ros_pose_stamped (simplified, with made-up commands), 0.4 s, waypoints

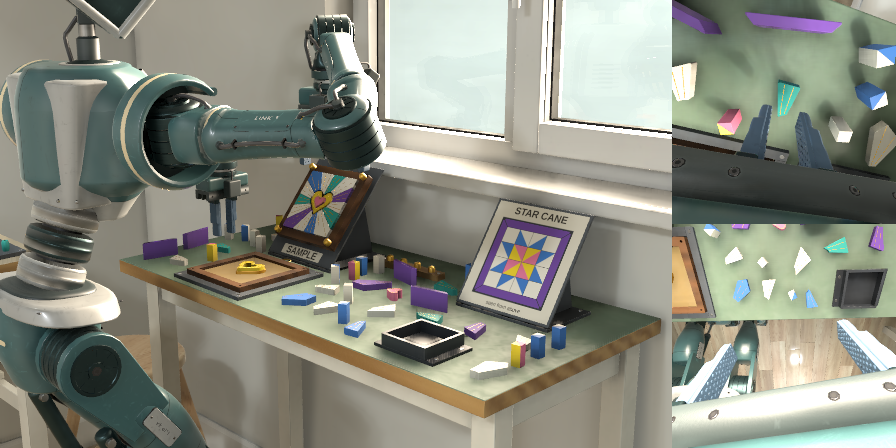R 300 -310 281, 0 0 -100, 20 -98 0, 110. L 417 179 52, -1 0 -100, 100 5 -1, 28. Base. Camera -763 -1481 572, 65 72 -25, 74 -68 -2
right_pose: {position: {x: 0.2999, y: -0.3099, z: 0.2807}, orientation: {x: 0.995, y: 0.103, z: -0.002, w: 0.002}}
right_gripper: {position: 0.1100}
left_pose: {position: {x: 0.4174, y: 0.1795, z: 0.0519}, orientation: {x: -0.689, y: -0.724, z: 0.003, w: 0.001}}
left_gripper: {position: 0.0276}
base: {forward: 0.0000, left: 0.0000, turn_left: 0.000}

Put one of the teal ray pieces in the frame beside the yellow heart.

right_pose: {position: {x: 0.2999, y: -0.3097, z: 0.2810}, orientation: {x: 0.995, y: 0.103, z: -0.002, w: 0.002}}
left_pose: {position: {x: 0.4174, y: 0.1794, z: 0.0205}, orientation: {x: -0.690, y: -0.724, z: 0.003, w: 0.001}}
base: {forward: -0.0002, left: 0.0000, turn_left: 0.000}
